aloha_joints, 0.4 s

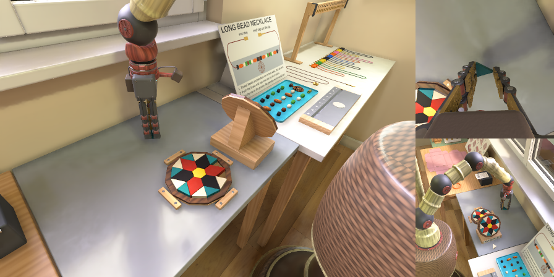R joints -43 41 24 74 0 40 -33, 527 463 814, 1 1 -100, 97 -24 1, 34. Torso joints 223. Camera 7 527 1202, 69 -33 -64, -39 -92 5
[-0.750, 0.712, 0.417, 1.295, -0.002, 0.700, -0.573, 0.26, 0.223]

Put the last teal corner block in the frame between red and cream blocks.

[-0.770, 0.522, 0.521, 1.532, 0.006, 0.558, -0.424, 0.25, 0.223]
